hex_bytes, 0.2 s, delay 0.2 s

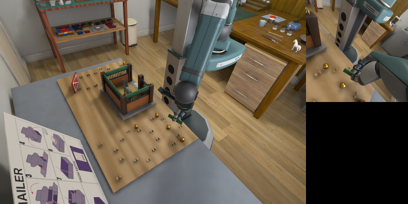R 138 592 505, -25 97 -6, 66 21 72, 0, tips 15 38 124, 25 52 125, 6 54 125. Base. Camera 653, 4 70 71, 100 -6 0

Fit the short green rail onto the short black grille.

8717B27918ED95FB0CFFF800800800800800800800800800800800800
